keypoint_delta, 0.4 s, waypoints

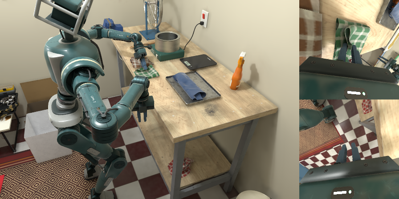R -44 735 802, 0 100 0, 99 0 16, 16. L -39 737 1303, 27 79 -55, 27 -61 -74, 16. Base. Camera 1647, -1 61 79, 100 1 0

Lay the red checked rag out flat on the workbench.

L492486521497507507496505509
